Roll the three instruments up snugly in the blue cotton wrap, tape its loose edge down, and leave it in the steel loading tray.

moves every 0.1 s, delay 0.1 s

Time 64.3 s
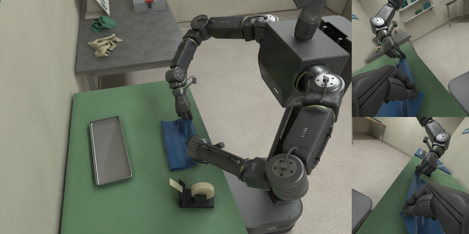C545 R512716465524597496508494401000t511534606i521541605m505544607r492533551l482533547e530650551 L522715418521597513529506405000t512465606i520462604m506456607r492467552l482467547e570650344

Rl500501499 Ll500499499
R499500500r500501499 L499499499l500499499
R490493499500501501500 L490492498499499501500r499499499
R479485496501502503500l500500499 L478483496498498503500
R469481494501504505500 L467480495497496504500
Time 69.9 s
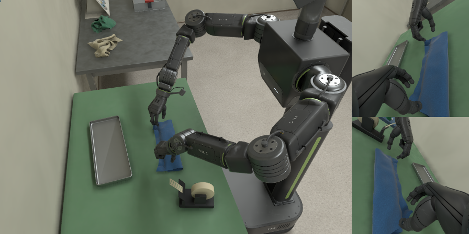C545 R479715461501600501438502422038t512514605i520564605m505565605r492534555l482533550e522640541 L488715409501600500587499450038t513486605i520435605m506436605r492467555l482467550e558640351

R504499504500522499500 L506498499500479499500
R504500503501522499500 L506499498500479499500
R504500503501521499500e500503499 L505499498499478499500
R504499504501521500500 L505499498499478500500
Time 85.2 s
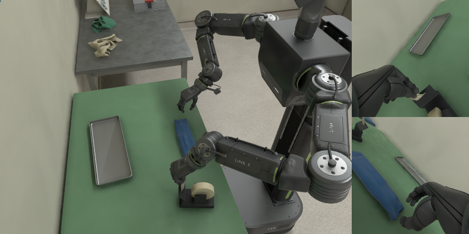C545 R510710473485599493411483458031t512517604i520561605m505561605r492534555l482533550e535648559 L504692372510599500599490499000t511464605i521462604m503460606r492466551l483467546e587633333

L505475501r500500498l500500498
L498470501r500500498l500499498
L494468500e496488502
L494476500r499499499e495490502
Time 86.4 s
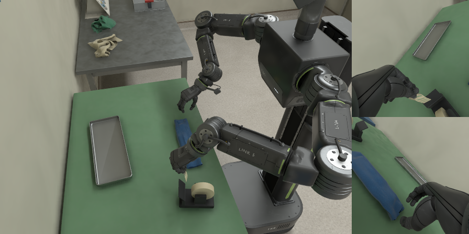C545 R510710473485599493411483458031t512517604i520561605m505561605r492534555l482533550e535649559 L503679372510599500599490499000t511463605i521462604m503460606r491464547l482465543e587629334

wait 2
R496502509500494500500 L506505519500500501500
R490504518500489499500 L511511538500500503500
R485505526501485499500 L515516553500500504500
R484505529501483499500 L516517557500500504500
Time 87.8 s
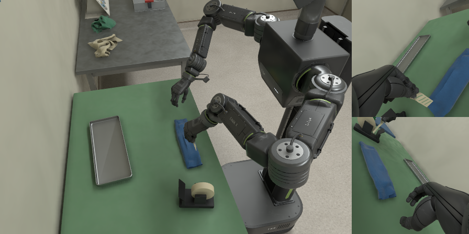C545 R501712487490599491427486433031t512517604i520561605m505561605r492534555l482533550e546640571 L515693418500600500600500498000t511463605i521462604m503460607r491464547l482465543e560634349

L516517555500500503500e452479556
L515516552501501503500e458481558
L511511536e472485545
R501500500 L506506518e487493523
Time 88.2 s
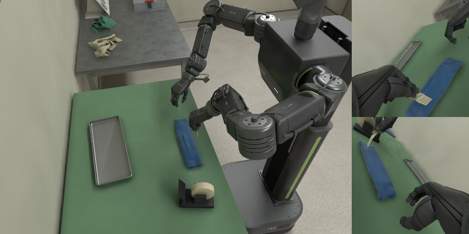C545 R501712487490599491427486433031t512517604i520561605m505561605r492534555l482533550e546640571 L519699437496600500600504497000t511463605i521462604m503460607r491464547l482465543e545628367

L502502504500500501500
hold
L501500499
hold
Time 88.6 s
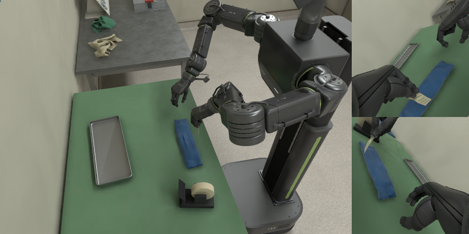C545 R501712487490599491427486433031t512517604i520561605m505561605r492534555l482533550e546640571 L520699440494600500600506497000t511463605i521462604m503460607r491464547l482465543e544627369

L501502500
L501510501e497501506
L500520502e494502512
L498526503500500499500e493505513
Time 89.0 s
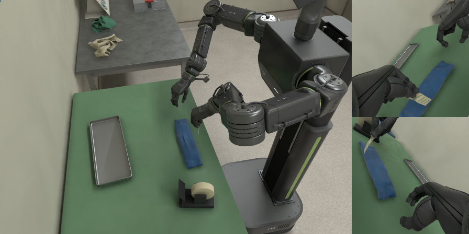C545 R501712487490599491427486433031t512517604i520561605m505561605r492534555l482533550e546640571 L520701440494600500600506497000t511463605i521462604m503460607r491464547l482465543e543627371

L495525504e494509511
L490517502500499498500
L486510501500500497500
L482506500500500497500
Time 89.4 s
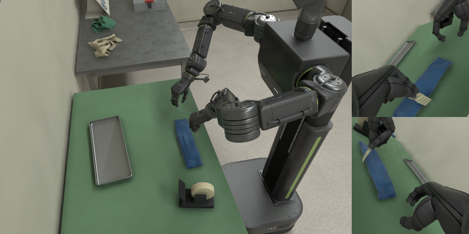C545 R501712487490599491427486433031t512517604i520561605m505561605r492534555l482533550e546640571 L517709441496600500600504498000t511463605i521462604m503460607r491464547l482465543e542630374

L481506501500500496500
L480508501500500497500e499507501
L481510501500500496500
L482511500500500497500
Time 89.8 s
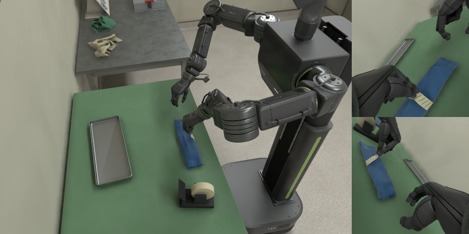C545 R501712487490599491427486433031t512517604i520561605m505561605r492534555l482533550e546640571 L511711441501600500600499497000t511463605i521462604m502460607r491464547l482465543e541631374

L484513500500500497500
L486514500
L488514500500500499500
L493511500
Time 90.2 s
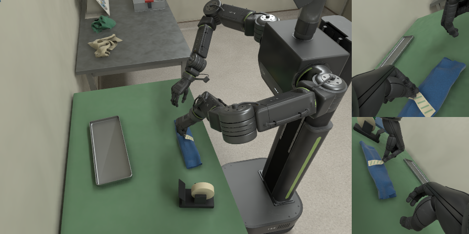C545 R501712487490599491427486433031t512517604i520561605m505561605r492534555l482533550e546640571 L505715441505600500600495497000t511463605i521462604m502460607r491464547l482465543e541634376

hold
hold
hold
L503500500500500503500t503485495i497505498
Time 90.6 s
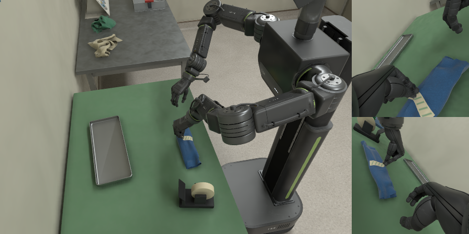C545 R501712487490599491427486433031t512517604i520561605m505561605r492534555l482533550e546640571 L503717442505600500600495498000t511463605i521462604m502460607r491464547l482465543e541635377

L504500500500500506500t503492498i498500500m502503497r500500501l500500501
L506499500500500508500t502508500i500489502m503491499r500502505l501502504
L506499500501500509500t502514500i501482501m501483499l501503505
L506499500501500509500t501520499i500485499m501483499r500501506l501502505e501504498
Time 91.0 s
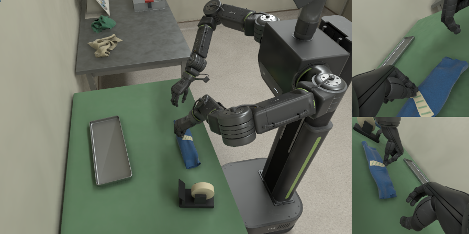C545 R501712487490599491427486433031t512517604i520561605m505561605r492534555l482533550e546640571 L504717442497600500600503497002t512467605i521453607m505451606r492466551l482467546e541637376

L506500500501500510500t500516499i499482498m501486498e500503500
L507500500500500510500t500508499i497486497m502491498r500500503l500500502e500505501
L507500500500500510500t500502500i497489498m501495499
L506502500500500510500l500500501
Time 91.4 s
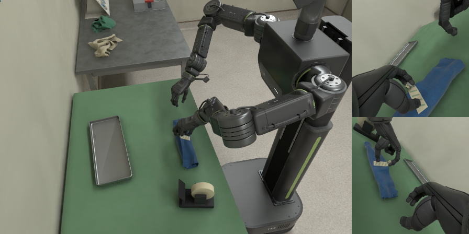C545 R501712487490599491427486433031t512517604i520561605m505561605r492534555l482533550e546640571 L506717442485599500599515497033t513481604i519437603m505434604r492466555l482467549e541638376

L505504499500500510500i499496500m501502500
L504505500500500510500i501501501m501503500
L504505500501500510500i502505502m500504501
L503505500501500510500i502506502m499504501
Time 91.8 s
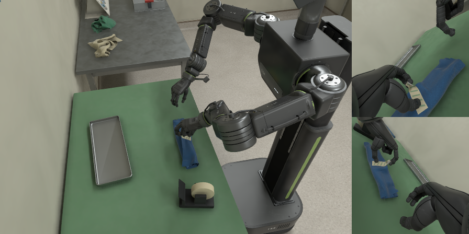C545 R501712487490599491427486433031t512517604i520561605m505561605r492534555l482533550e546640571 L507718442474596500596526497032t513481604i519435604m506437605r492466555l482467550e542643376

L503505499501500509500i501505501
hold
L502502500500500503500m500501500
hold
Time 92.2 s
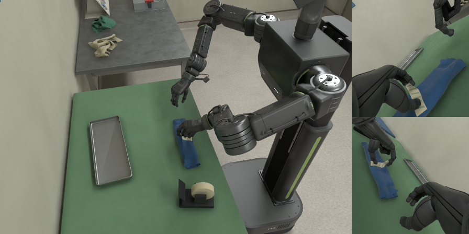C545 R501712487490599491427486433031t512517604i520561605m505561605r492534555l482533550e546640571 L507719442466594501594534498028t513481604i520440605m505440605r492466555l482467550e542646376

hold
hold
L500500500t500504500i500497500m500497500
L498500500t500511500i500491500m500491500
L497500500t500518499i500486500m500486500
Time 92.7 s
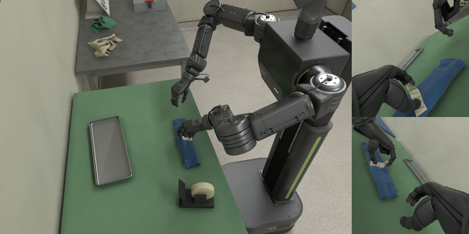C545 R501712487490599491427486433031t512517604i520561605m505561605r492534555l482533550e546640571 L507719442466594501594534498035t513484604i520437605m505437605r492466555l482467550e542646376

L497500500t500516500i500487500m500487500e498495502
L497499500t500508500e498495503
L497499500m500496500e499497501
L497499500e500499500
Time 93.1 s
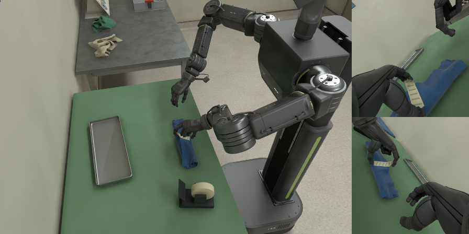C545 R501712487490599491427486433031t512517604i520561605m505561605r492534555l482533550e546640571 L506718442466594501594534498062t513499604i520424605m505424605r492466555l482467550e541645377

L497500499e500499500
L497500499
L497500500
L497499500
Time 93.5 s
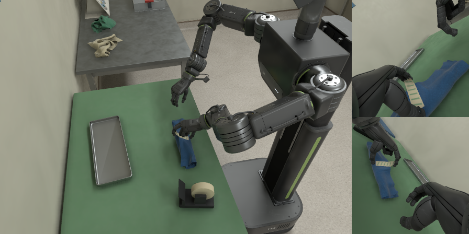C545 R501712487490599491427486433031t512517604i520561605m505561605r492534555l482533550e546640571 L504718442466594501594534498062t513498604i520424605m505424605r492466555l482467550e541644377

L497499500
hold
L500500500
hold
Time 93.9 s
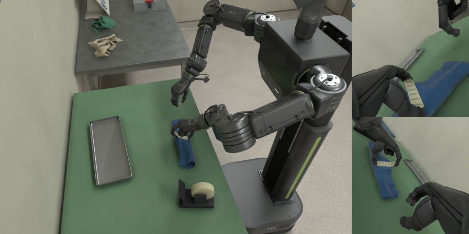C545 R501712487490599491427486433031t512517604i520561605m505561605r492534555l482533550e546640571 L503718442466594501594534498062t513498604i520424605m505424605r492466555l482467550e541644377

hold
L499499499500500494500t500494500i500506500m500506500
L498497499499500487500t500488500i500512500m500511500
L496495499499500482500t500488500i500513500m500512500
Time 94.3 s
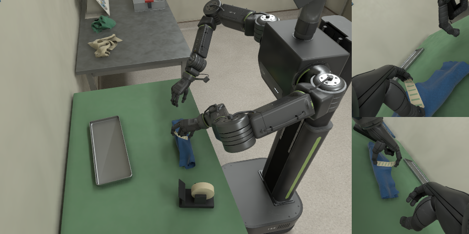C545 R501712487490599491427486433031t512517604i520561605m505561605r492534555l482533550e546640571 L503718442471596501596529498051t513493605i520430605m505429605r492466555l482467550e541642376

L497495499499500482500t500489500i500511500m500511500
L497496499500500487500t500497500i500505500m500505500e499484499
L497498499500500492500t500497500i500503500m500503500e498488503
L497500500t500497500
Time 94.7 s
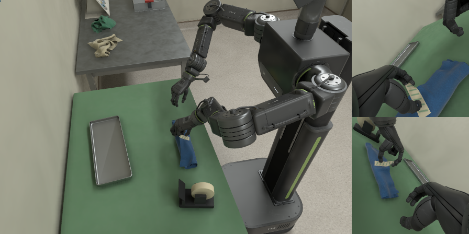C545 R501712487490599491427486433031t512517604i520561605m505561605r492534555l482533550e546640571 L502716441489599500599511497033t513484605i520439605m505439605r492466555l482467550e541637376

L497501500i500502500m500503500
L497502500t500499500i500501500m500501500
L497502500500500502500t500499500
L498503500501500505500m500499500
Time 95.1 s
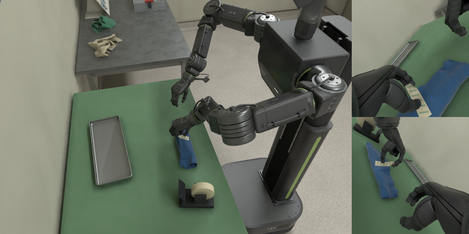C545 R501712487490599491427486433031t512517604i520561605m505561605r492534555l482533550e546640571 L501717441489599500599511497028t513482605i520441605m505441605r492466555l482467550e541636377

L499504500501500509500
L501506500501500512500
L501506500500500513500
L501506500500500514500
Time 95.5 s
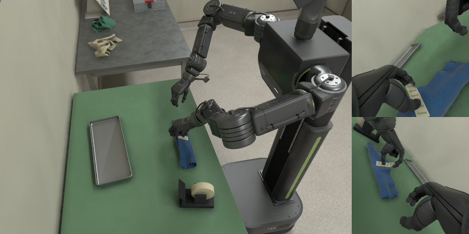C545 R501712487490599491427486433031t512517604i520561605m505561605r492534555l482533550e546640571 L500718442477597501597523498028t513482605i520441605m505441605r492466555l482467550e541641377

L501506500500500513500
L501504500501500509500
hold
hold
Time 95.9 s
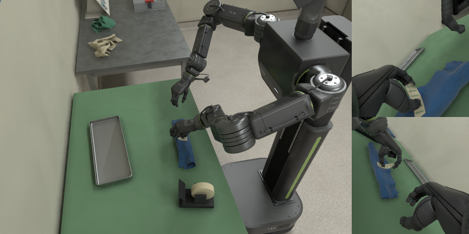C545 R501712487490599491427486433031t512517604i520561605m505561605r492534555l482533550e546640571 L500719442466594501594534498028t513481605i520441605m505441605r492466555l482467550e542645377

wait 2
Lt500499500
L501501499
L501502499
hold
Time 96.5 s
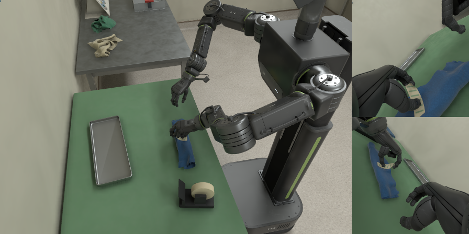C545 R501712487490599491427486433031t512517604i520561605m505561605r492534555l482533550e546640571 L500719442466594501594534498027t513480605i520441605m505441605r492466555l482467550e542645377

hold
L500501499
Lt500501500
hold
L501502500t500507500i500494500m500495500
Lt500514500i500489500m500489500
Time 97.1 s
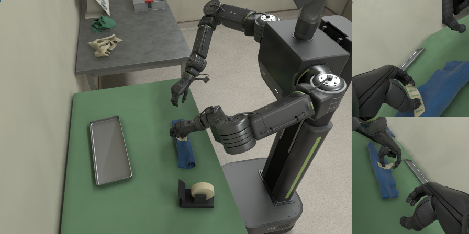C545 R501712487490599491427486433031t512517604i520561605m505561605r492534555l482533550e546640571 L499719441466594501594534498027t513480604i520441605m505440605r492466555l482467550e542645377

L502503500t500522499i500485500m500484500
Lt500525499i500486500m500485500
L503503499t500525498i500492500m500492500
L502503499t500519497
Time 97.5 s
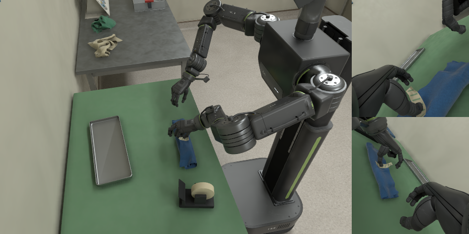C545 R501712487490599491427486433031t512517604i520561605m505561605r492534555l482533550e546640571 L500719442466594501594534498061t513497604i520424605m505423606r492466555l482467550e542645377

L503502499t500515497
hold
L503502499t500507498
Lt500504499
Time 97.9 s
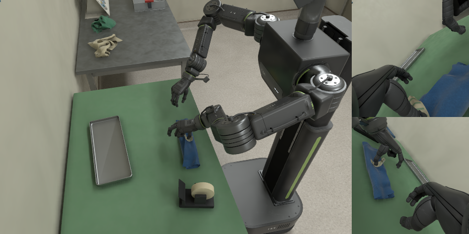C545 R501712487490599491427486433031t512517604i520561605m505561605r492534555l482533550e546640571 L500719441467594501594533498072t513507603i520423605m505422606r492466555l482467550e542645376

L503502500t500502499
Lt500501500
Lt500499500
L502501500t500498500
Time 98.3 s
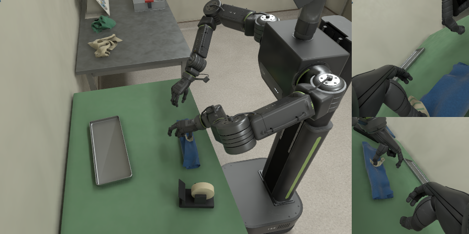C545 R501712487490599491427486433031t512517604i520561605m505561605r492534555l482533550e546640571 L500719441467594501594533498071t513506603i520423605m505422606r492466555l482467550e542645376

L502502499t500497500
L501502499500500501500
Lt500498500
hold
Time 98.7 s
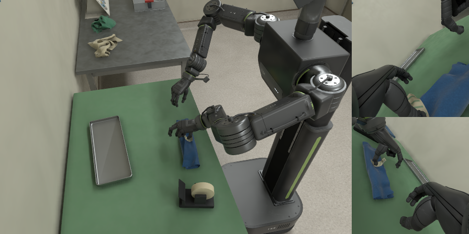C545 R501712487490599491427486433031t512517604i520561605m505561605r492534555l482533550e546640571 L501719441466594501594534498068t513503603i520423605m505422606r492466555l482467550e542645376

Lt500498500
L501501500
Lt500498500
hold
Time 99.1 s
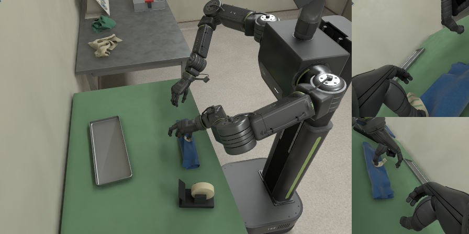C545 R501712487490599491427486433031t512517604i520561605m505561605r492534555l482533550e546640571 L501719441466594501594534498066t513501603i520423605m505422606r492466555l482467550e542645376

Lt500498501
hold
Lt500498501
L500499500499500497500t501497500
